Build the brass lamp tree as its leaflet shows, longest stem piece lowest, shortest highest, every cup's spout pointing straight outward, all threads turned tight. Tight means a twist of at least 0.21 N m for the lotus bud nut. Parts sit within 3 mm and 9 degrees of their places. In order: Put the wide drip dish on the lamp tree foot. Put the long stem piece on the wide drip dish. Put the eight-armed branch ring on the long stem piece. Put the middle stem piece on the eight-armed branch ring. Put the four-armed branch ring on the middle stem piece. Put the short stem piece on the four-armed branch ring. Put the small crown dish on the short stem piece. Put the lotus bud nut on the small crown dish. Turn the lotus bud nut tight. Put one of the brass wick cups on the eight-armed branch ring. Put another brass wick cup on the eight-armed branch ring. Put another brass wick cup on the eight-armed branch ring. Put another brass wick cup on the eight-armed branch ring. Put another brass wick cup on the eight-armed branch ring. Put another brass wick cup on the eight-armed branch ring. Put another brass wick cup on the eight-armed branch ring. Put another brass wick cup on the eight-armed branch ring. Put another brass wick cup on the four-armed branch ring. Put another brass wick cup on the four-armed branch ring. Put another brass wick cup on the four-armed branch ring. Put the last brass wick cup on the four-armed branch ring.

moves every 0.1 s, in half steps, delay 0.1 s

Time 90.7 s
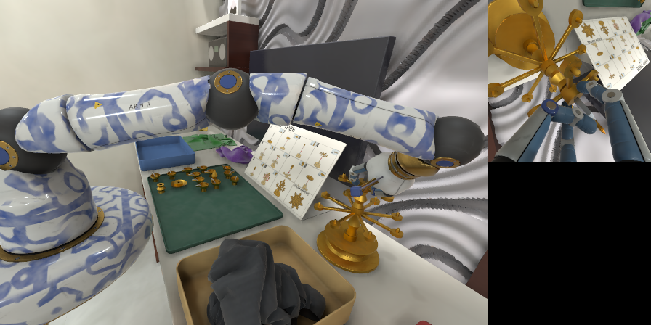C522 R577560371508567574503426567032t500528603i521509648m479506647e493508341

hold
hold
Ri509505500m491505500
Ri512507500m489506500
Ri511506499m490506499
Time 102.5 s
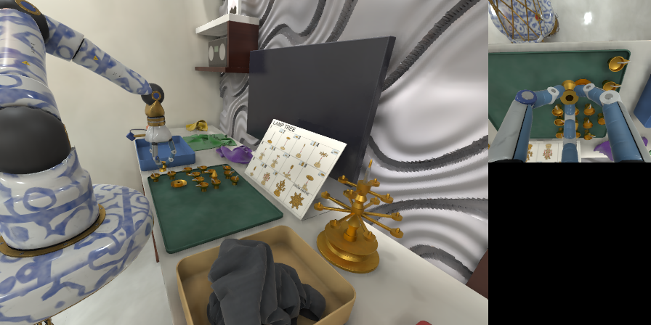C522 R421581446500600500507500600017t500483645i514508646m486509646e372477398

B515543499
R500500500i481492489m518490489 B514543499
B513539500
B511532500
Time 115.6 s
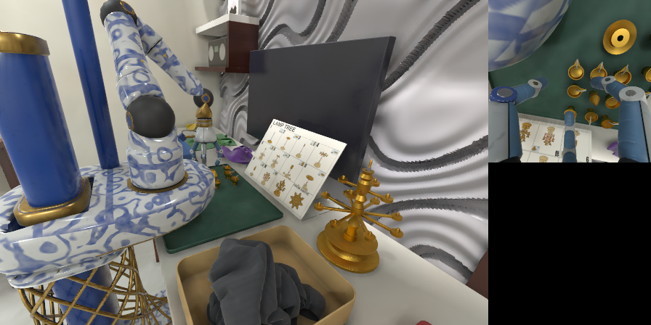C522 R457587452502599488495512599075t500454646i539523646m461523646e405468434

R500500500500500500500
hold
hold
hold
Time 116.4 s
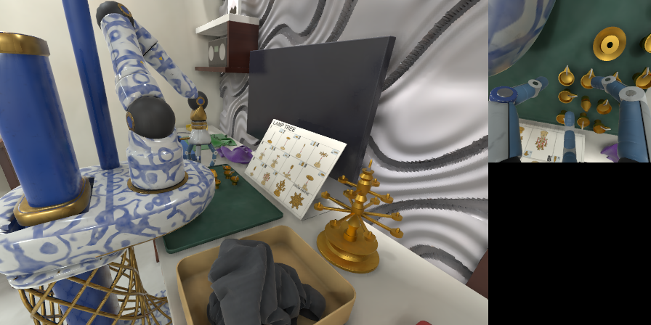C522 R457587452502599488495512599075t500454646i539523646m460523646e407466433

Re573454485
Re574460483
Re571466484
R500500500e566474486
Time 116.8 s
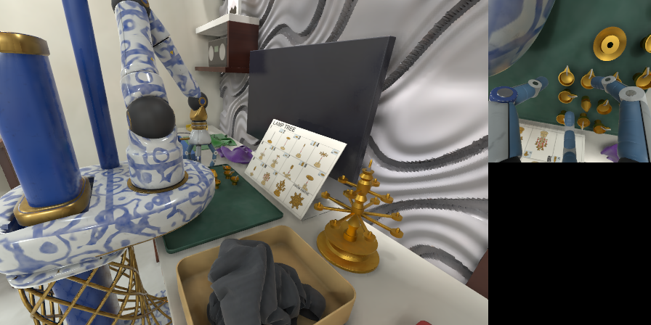C522 R457587452502599488495512599075t500454646i539523646m460523646e423457430

R500500500e559480487
R497500501499500502500e555484488
Re541490491
hold
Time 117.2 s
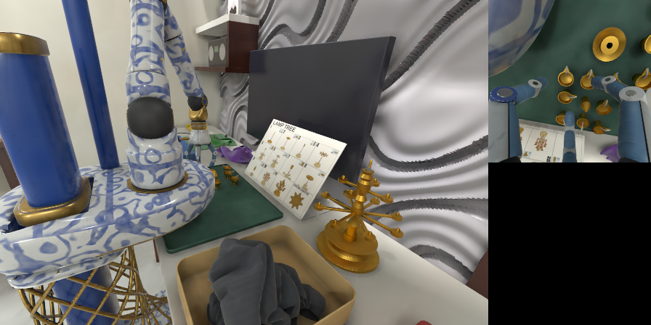C522 R457587452502599487495513599075t500454646i539523646m460523646e434454427

R500498500
hold
hold
hold
R491496507504502502500
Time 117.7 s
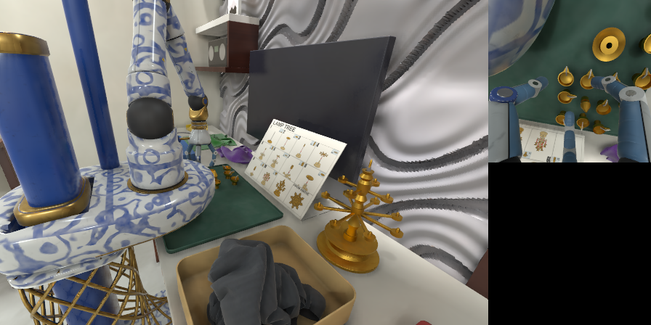C522 R457587452502599487495513599075t500454646i539523646m460523646e434454427

R466484525507504505500
R444476536509508506500
R450484527507514503500e495490481
R472500510502520496500e505496498
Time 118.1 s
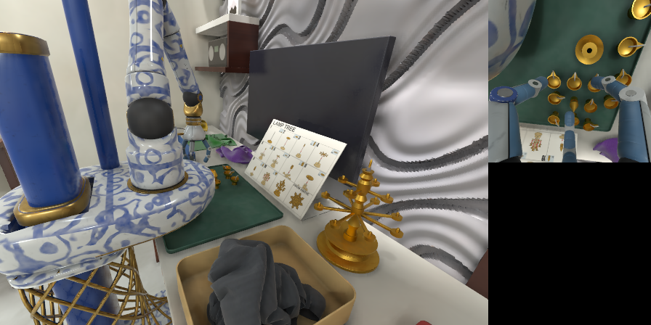C522 R448583458499600492501508600075t500454646i539523646m460523646e433452423

R489514500499526491500e509502510
R493520497498532488500e511506515
R488522497500534489500e512510518
R485524500504536491500e514510519
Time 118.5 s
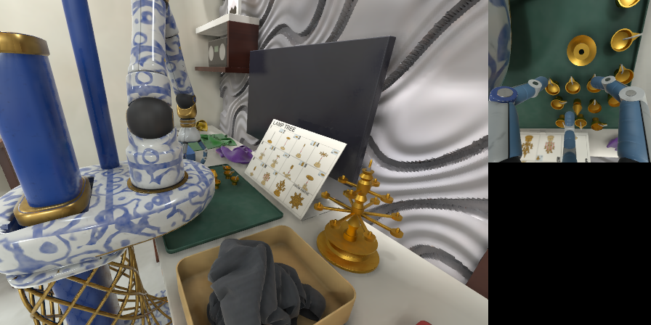C522 R445587458505599491524507597075t500454646i539523646m460523646e435453427

R481524503505538493500e516510519
R477526504506538496500e518512520
R472524504509536499500e520512521
R470522505510534502500e520510519
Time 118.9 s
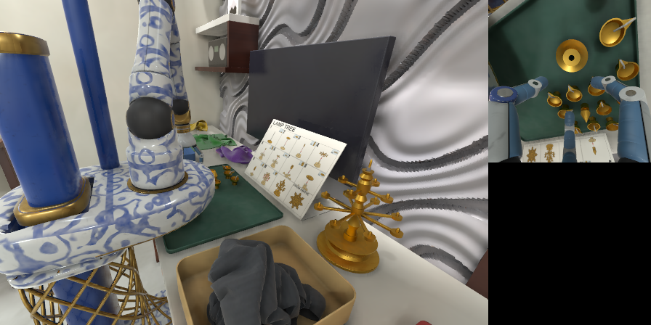C522 R441593459507600494551502586075t500454646i539523646m460523646e438456431

R467518506509532504500e521510517
R467514506508530507500e521510513
R468512504505526509500e520508510
R472508504506520507500e516506509
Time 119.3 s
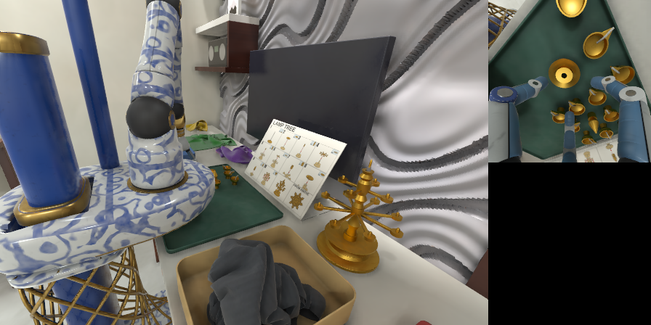C522 R433597460503600498568499573075t500454646i539523646m460523646e442458434

R481504503504514506500e513504505
R489502500502508505500e509502504
hold
R500500500
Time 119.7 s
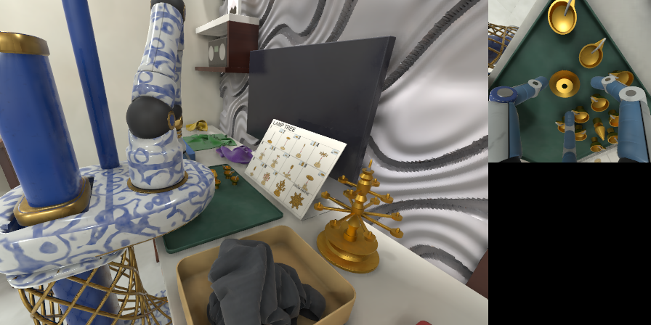C522 R431597461500600500574500568075t500454646i539523646m460523646e443458435

hold
hold
R502508496
R504518491
R505530487
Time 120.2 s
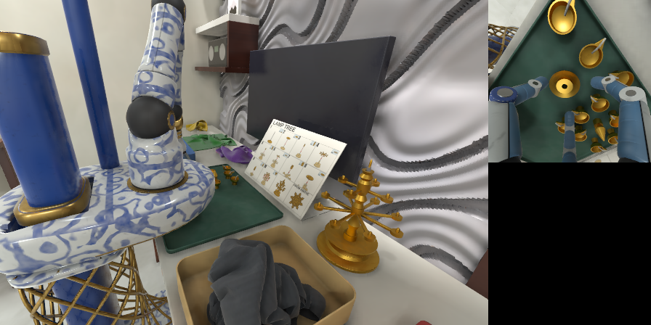C522 R431599460500600500573500568075t500454646i539523646m460523646e443460437

R506540485
R504542491
R502536496
R501524498
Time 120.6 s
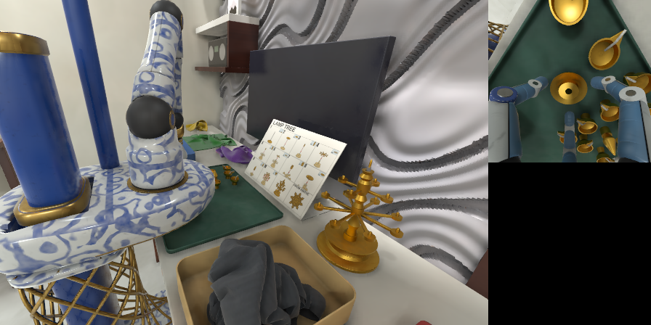C522 R432607458499600500573500568075t500454646i539523646m460523646e438466444

R501514498
hold
hold
R500500500
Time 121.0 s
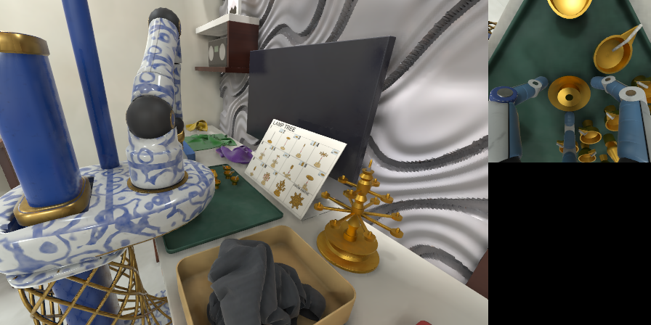C522 R432610458500600500573500568075t500454646i539523646m460523646e437467445

hold
Rt500508500i493496500m507496500
hold
hold
Rt500505500
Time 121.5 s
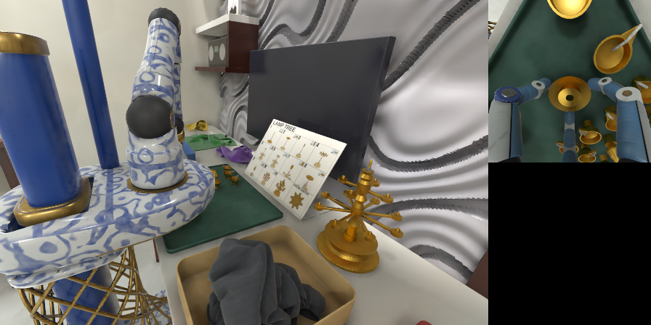C522 R432610458500600500573500568064t500460646i534520646m465520647e436467445

Rt500507501i497498501m505497500
Rt500508501i495498501m506496500
Rt500509500i494497501m508495500
Rt500509498i493496499m510494499
Rt500509497i492495498m511492498
Rt500509495i491494496m512491496
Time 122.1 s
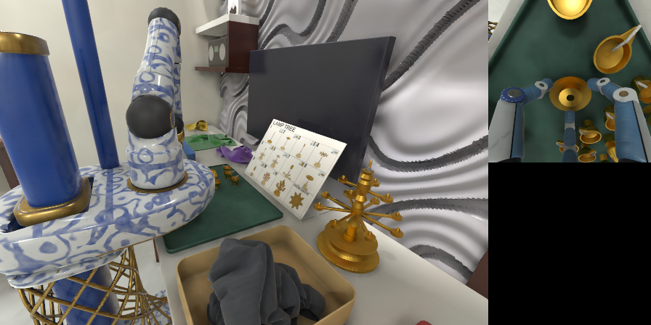C522 R432610458500600500573500568062t500463648i534520648m466520648e436467445

hold
hold
hold
hold
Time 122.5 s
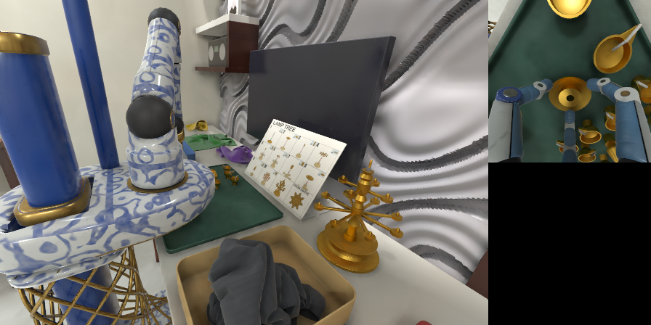C522 R432610458500600500573500568061t500462646i533519646m466520647e436467445

R500500500500500500500
R500492500
R500478500
R505458504497502501500
R514438514496506505500
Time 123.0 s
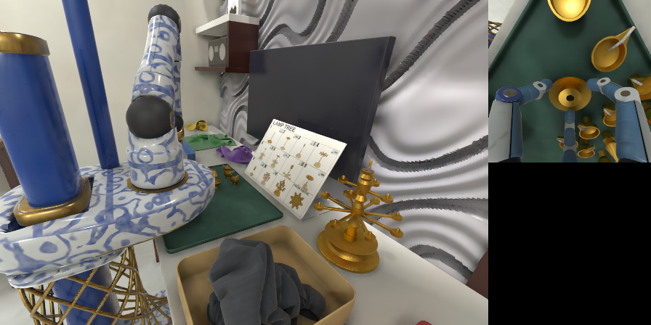C522 R432605458500600499574500567061t500462646i533519646m466520647e440463442

R536428519495512507500
R567430516492518510500
R591434511491522511500
R605442502491522511500
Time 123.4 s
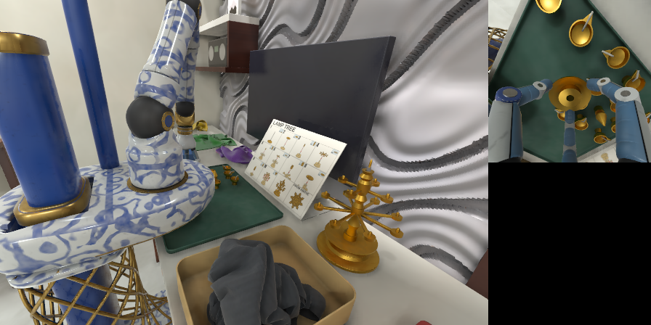C522 R445590461493600495581508558061t500462646i533519646m466520647e460456428

R609448486494518509500
R609452471498512506500
R606454457497506503500
R602454447
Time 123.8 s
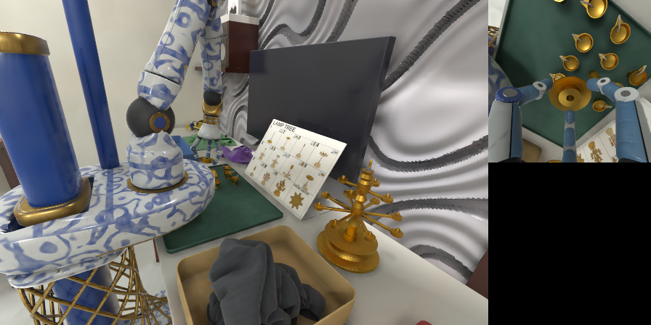C522 R469579456488599493586514549061t500462646i533519646m466520647e470452412

R596456440499498497500
R594458435502494496500
R594456433502494496500
R594456433500494496500
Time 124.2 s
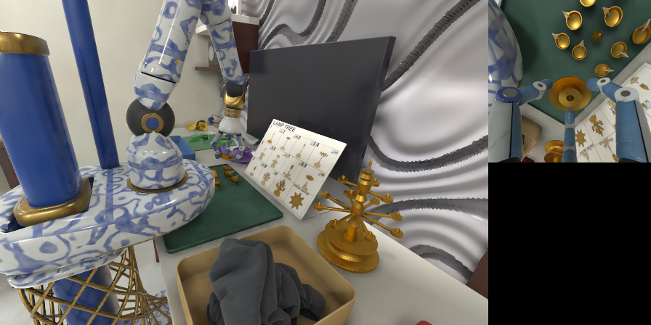C522 R490569442489599494584513552061t500462646i533519646m466520647e467447399

R593458430500492496500
R593458430500492496500
R593458430500492496500
R593458430500492496500
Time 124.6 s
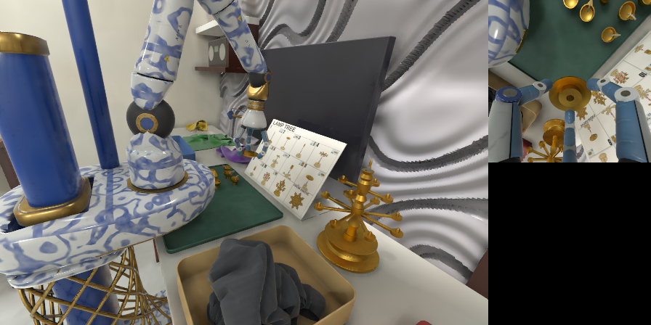C522 R510560427491599495582510557061t500462646i533519646m466520647e466446393

R593458432500492496500
R593458430500494496500
R593458430500494496500
R593458430500492496500
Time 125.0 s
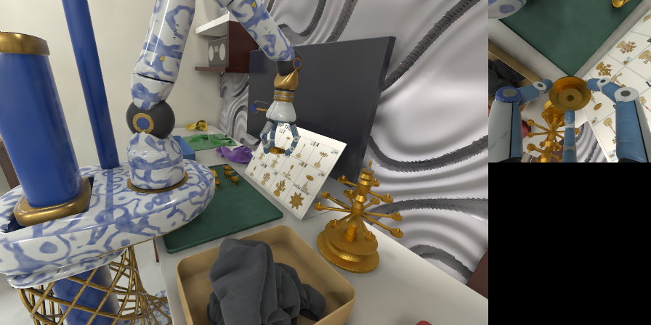C522 R531551412494600496579508561061t500462646i533519646m466520647e470447388

R592460429500492496500
R592460429502494496500e542518472
R593460432502494496500e545522469
R593460430500494494500
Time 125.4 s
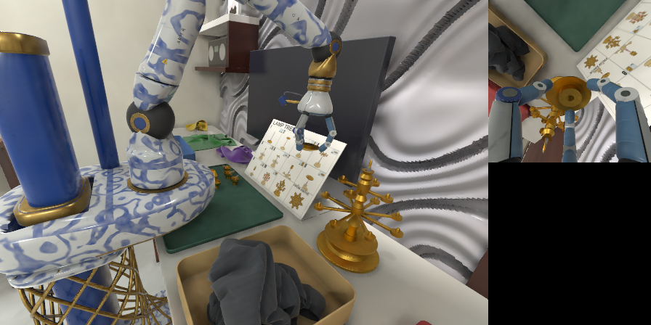C522 R551542397496600497575505566061t500462646i533519646m466520647e480451382

R593462430500494494500
R592466429502492496500
R588474432502492496500
R585484435502494496500
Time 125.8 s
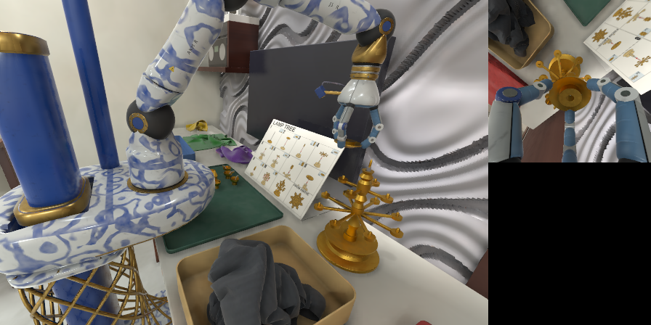C522 R572534382498600499572502570061t500462646i533519646m466520647e493460376

R569492446502496496500
R547498465500498496500
R525500482500498496500
R509500495
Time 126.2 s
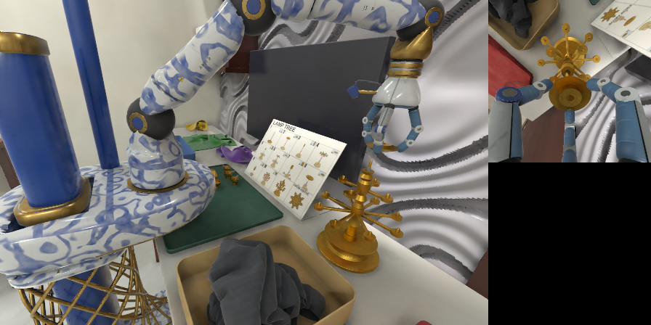C522 R583533373500600500570500572061t500462646i533519646m466520647e502469373

R503500499
hold
hold
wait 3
R496500500
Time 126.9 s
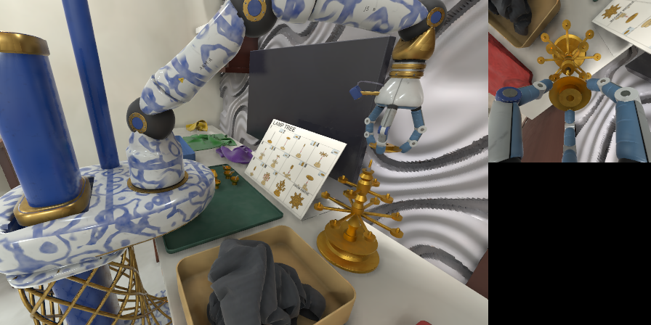C522 R584533373500600500570500572061t500462646i533519646m466520647e502469373

R489504500501500498500
R482510501
R476514501503500497500
R478516502
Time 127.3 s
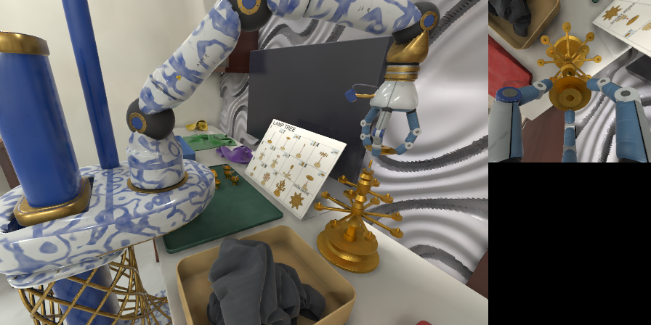C522 R579536373502600501570498572061t500462646i533519646m466520647e498465372

R482518501501500498500
R489522500
R496524498
R498524499
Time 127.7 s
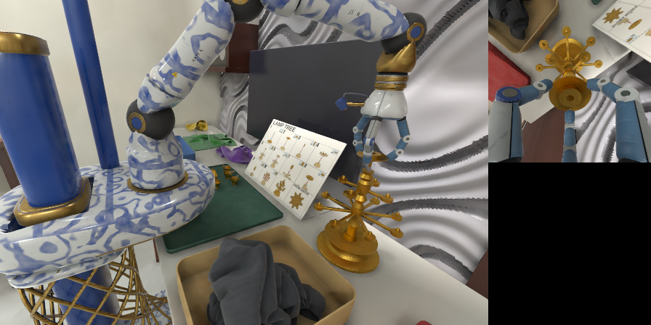C522 R578541373503600501570497572061t500462646i533519646m466520647e496464372

R500524500
R500520500
R500518500
R500512500
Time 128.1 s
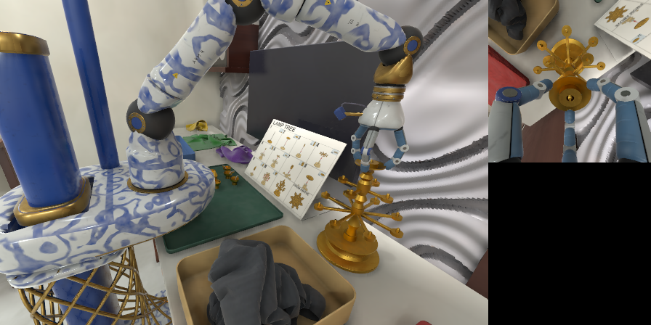C522 R578546373503600501570497572061t500462646i533519646m466520647e497464372

R497506501
hold
R500498500
hold
hold
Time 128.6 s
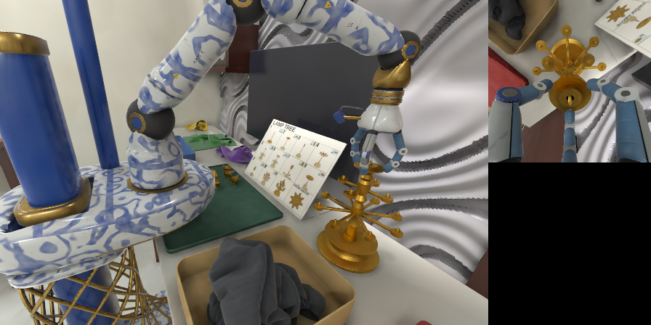C522 R578547373503600501570497572061t500462646i533519646m466520647e497465372

R500500500t500500501i499500500m501499500
R500496500t500500501i499500500m501500500
R500478500t500499500i501500500m499500500
R497458501t500499499i501501500m499501500
R490448509t500498499i502501500m498501500
